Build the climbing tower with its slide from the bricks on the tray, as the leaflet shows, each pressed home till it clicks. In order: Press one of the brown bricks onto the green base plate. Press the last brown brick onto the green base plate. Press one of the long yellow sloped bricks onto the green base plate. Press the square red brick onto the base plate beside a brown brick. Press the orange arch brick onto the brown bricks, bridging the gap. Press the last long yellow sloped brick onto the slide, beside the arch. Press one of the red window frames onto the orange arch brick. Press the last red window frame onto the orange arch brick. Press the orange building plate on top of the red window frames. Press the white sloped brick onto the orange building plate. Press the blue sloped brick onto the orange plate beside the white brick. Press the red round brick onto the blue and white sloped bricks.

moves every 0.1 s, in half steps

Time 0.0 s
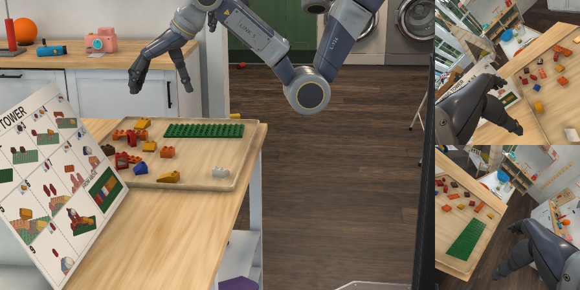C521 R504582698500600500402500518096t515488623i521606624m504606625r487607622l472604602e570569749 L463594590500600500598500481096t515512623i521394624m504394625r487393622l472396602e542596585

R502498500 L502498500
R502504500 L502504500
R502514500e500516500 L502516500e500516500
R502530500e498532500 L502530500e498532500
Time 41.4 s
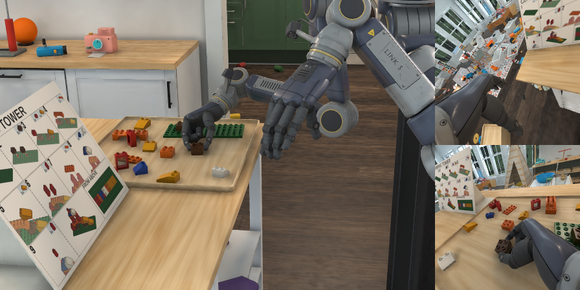C521 R478649641499564424400500502016t516525625i516567625m506545563r490543556l478542550e570633645 L526597507500600500578500562096t515512623i521394624m504394625r487393622l472396602e593600493

R500502502
hold
Rt500513497
Rt500510498i501490498
Rt500504499i500496499
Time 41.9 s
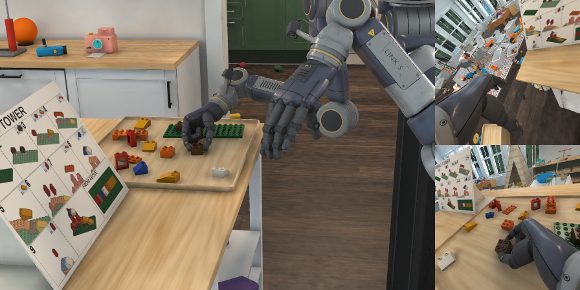C521 R478649642499564424400500502016t516525625i516567625m506545563r490543556l478542550e570633645 L526597507500600500578500562096t515512623i521394624m504394625r487393622l472396602e592600493

Rt500499500i500501500
Rt500498500i500502500
Rt500497500i500503500
Rt500496500i500504500
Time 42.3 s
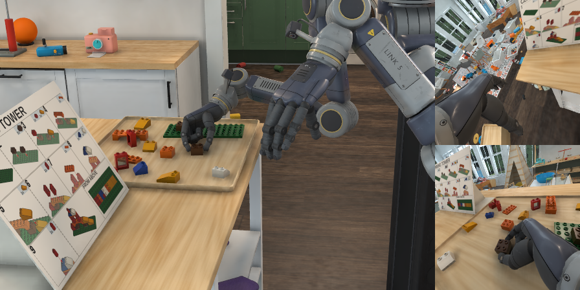C521 R477649641499565424400500502020t516523625i515569625m506545563r490543556l478542550e570633645 L526597507500600500578500562096t515512623i521394624m504394625r487393622l472396602e592600493

Rt500494500i500507500m500499505r500499502l500500503
Rt499496500m500500506r500498506l500499503
Rm500500506r500499505l501498506
Rm500500506r500497504l500499503
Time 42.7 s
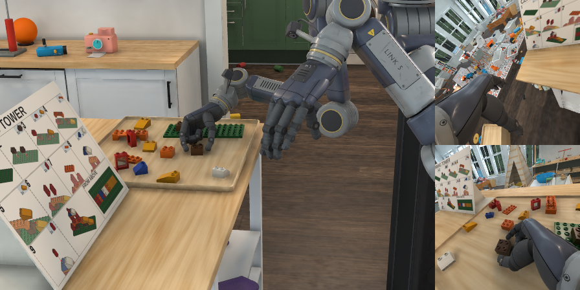C521 R477649641499565424400500502028t515518625i515576625m506544569r490541560l478540554e570633645 L526596507500600500578500562096t515512623i521394624m504394625r487393622l472396602e593600493

Rm500499505r500498504l501498503
R502494502l501499503
R502488502m500500502
R500478502r500500502
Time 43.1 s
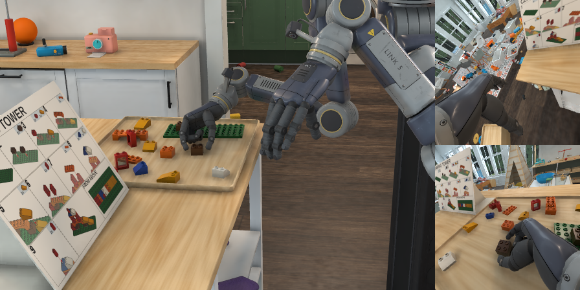C521 R478648641499565424400500502028t515517625i515576625m506543574r490539564l479539558e570633645 L526597507500600500578500562096t515512623i521394624m504394625r487393622l472396602e593600493

R500468502r500501501l500500501
R502472498516500499500r500501501l500500501
R503480493536498499500r500501501
R502482489553498500500
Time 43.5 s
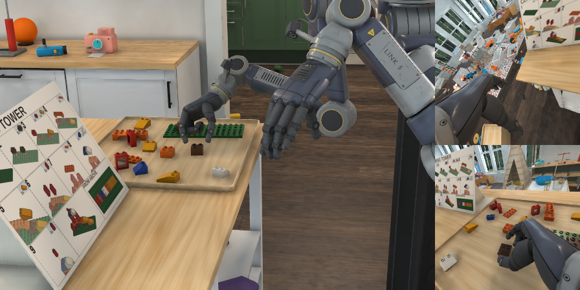C521 R478643641499574433400501502028t515517625i515576625m506544574r490540566l479539559e570634649 L526596507500600500578500562096t515512623i521394624m504394625r487393622l472396602e593600493

R502482489563500500500
R502482487567500499500
R502482487567500499500
R500486492561500500500
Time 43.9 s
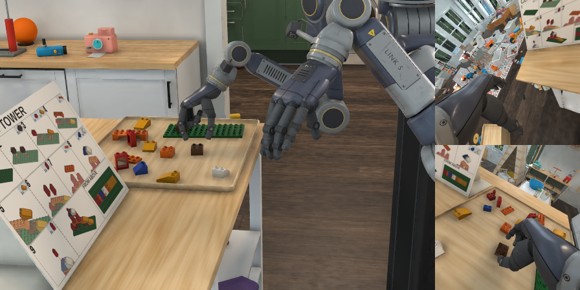C521 R478640639501597476400501501028t515517625i515576625m506544574r490540566l479539559e566635662 L526597507500600500578500562096t515512623i521394624m504394625r487393622l472396602e593600493

R501488494549500500500
R501492496529502500500
hold
hold
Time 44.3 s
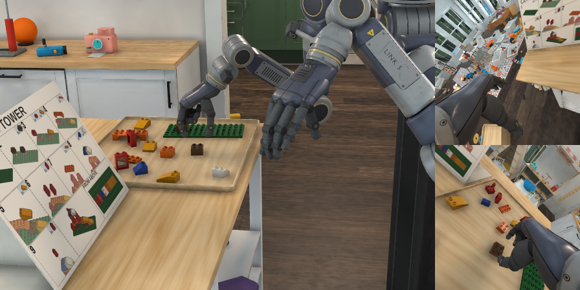C521 R478638639500600500400500502028t515517625i515576625m506544574r490540566l479539559e557633672 L526597507500600500578500562096t515512623i521394624m504394625r487393622l472396602e593600493

hold
hold
R500500502t500499500i500501500
Rt500494501i501508501m499500510
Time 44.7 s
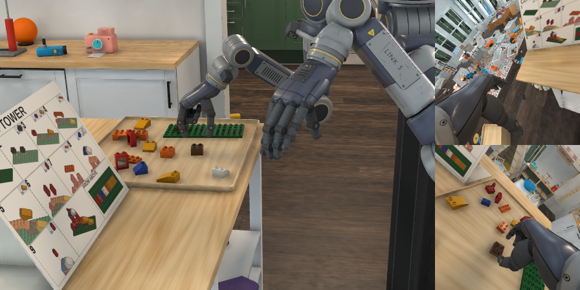C521 R478638639500600500400500502028t515517625i515577626m506544574r490540566l479539559e557633672 L526597507500600500578500562096t515512623i521394624m504394625r487393622l472396602e593600493

Rt500484501i504516501m499512532
Rt500476499i505524499m499540547
Rt500477497i505518498m500553539
Ri505512498m501548518
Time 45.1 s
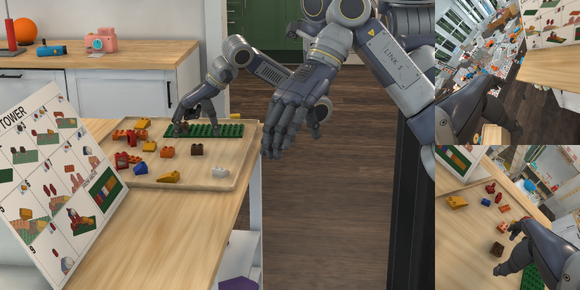C521 R478638639500600500400500502087t515492624i521601625m505586625r490540566l479539559e557633672 L526597507500600500578500562096t515512623i521394624m504394625r487393622l472396602e593600493

Ri504506499m501528503
Rm501513500
Rt500499500m500505500
Rt500501501i500497501m500500499
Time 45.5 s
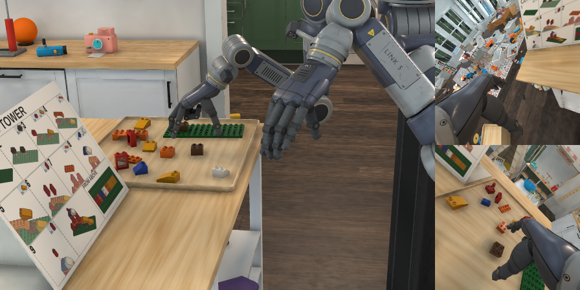C521 R478638639500600500400500502096t515488623i524606624m506606626r490540566l479539559e557633672 L526597507500600500578500562096t515512623i521394624m504394625r487393622l472396602e593600493

R502494502500494500500t500516502i500489501m500491499
R502482502500484500500t500517502i500489501m500489500
R500478502500468500500i500489499m500487500
R500480502500450500500t500509499i500490499m500488500
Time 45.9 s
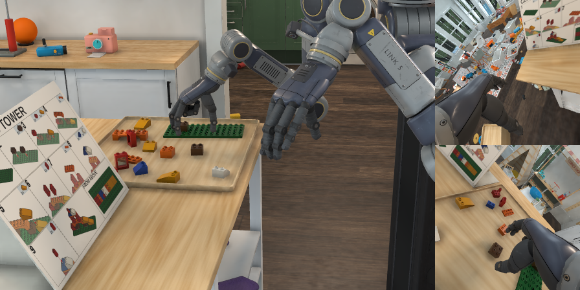C521 R478635639501600500401501484073t515504625i524591625m506592625r490540566l479539559e555632675 L526597507500600500578500562096t515512623i521394624m504394625r487393622l472396602e593600493

R501486504500434500500t500510500i500488500m500488500e487488539
R502490502500424500500t500512499i500486500m500488500e481482549
R502494502498422500500t500505500i500494500m500490500e474478554
R502496502498420500500t500503500i500495500m500495500
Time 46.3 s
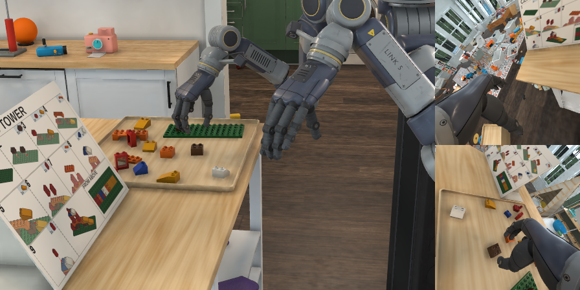C521 R478633639500600500425501434049t515515624i524579625m506578625r490540566l479539559e550629685 L526597507500600500578500562096t515512623i521394624m504394625r487393622l472396602e593600493

R502500502500420500500t500499500i500499500m501500500
R504504499498420500500t501509499i499494500m500497499r500500499l500500499
R504508499498424500500t500503500i500499500m500498500r499500500l500501500
R502512500500432500500t500509499i500495500m500494499r500500499l500500499
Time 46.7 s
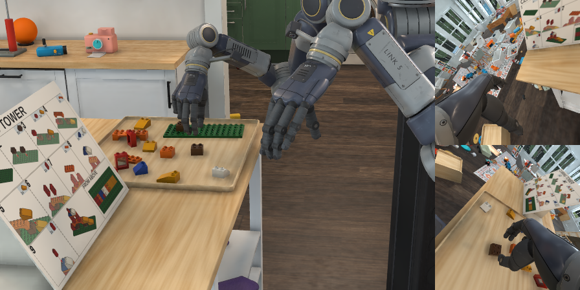C521 R478635639500600501474500403041t515520624i524575625m506576625r490540566l479539559e541622694 L526596507500600500578500562096t515512623i521394624m504394625r487393622l472396602e593600493

R502518500500446500500t499498500i500501500m500500501r500500501l500500501
R502522500498466500500
R502520502498482500500
R504516501m500501500
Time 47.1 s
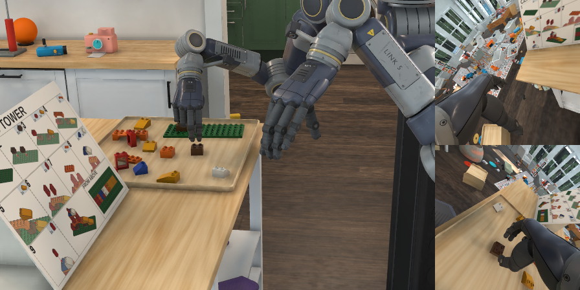C521 R478639639500600500497500400043t515518624i523575625m506576626r490540566l478539560e537619696 L526596507500600500578500562096t515512623i521394624m504394625r487393622l472396602e593600493

R504512499
R502508500
hold
R500500502
hold
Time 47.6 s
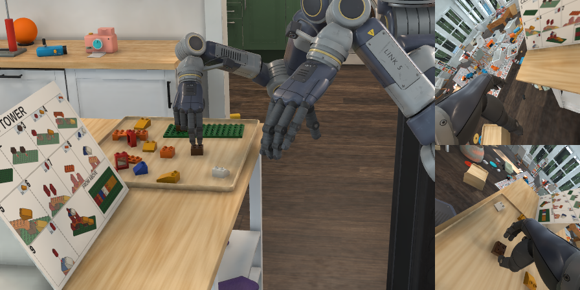C521 R478641639500600500497500400043t515518624i523576625m506576625r490540566l478539560e538620695 L526596507500600500578500562096t515512623i521394624m504394625r487393622l472396602e593600493

hold
R502500500
R500508500
R496518501e500498502
R498526500
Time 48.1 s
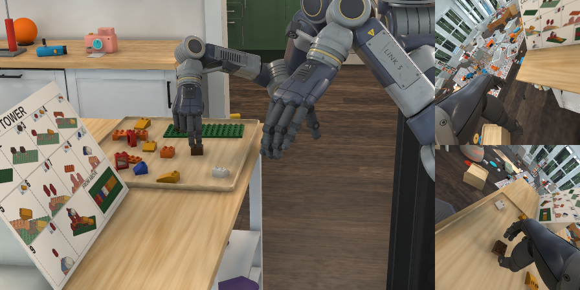C521 R477643639500600500497500400043t515518624i523576625m506576625r490540566l478539560e538620695 L526596507500600500578500562096t515512623i521394624m504394625r487393622l472396602e593600493

R500528502
R502522502
R502512500
R502506500
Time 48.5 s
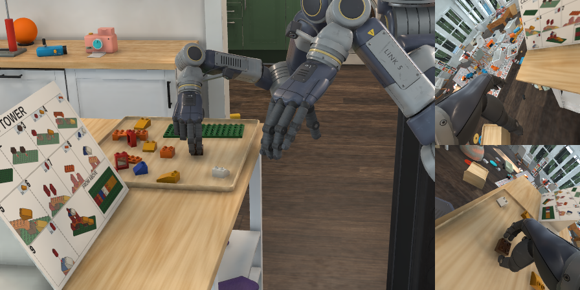C521 R477648639500600500497500400043t515518624i523576625m506576625r490540566l478539560e540622694 L526596507500600500578500562096t515512623i521394624m504394625r487393622l472396602e593600493

hold
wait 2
Rt500504500i500496500m500495500
hold
Rt500504500i500496500m500495500
